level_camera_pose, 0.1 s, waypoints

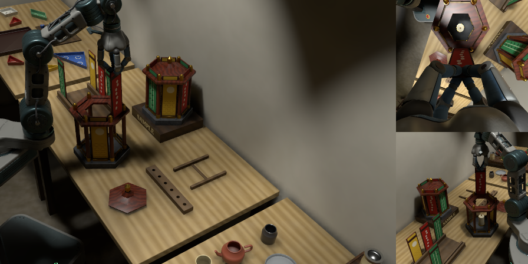R -239 834 1458, 4 100 1, 94 -4 35, 5, tips 0 -13 156, 13 0 156, 0 11 157, -12 0 156. Base. Camera 1269, 5 60 80, 100 -8 0
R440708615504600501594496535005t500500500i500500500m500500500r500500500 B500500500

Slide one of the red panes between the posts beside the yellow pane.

R440715615505600501593495535000t501519489i466500475m502466474r531500477 B501500500
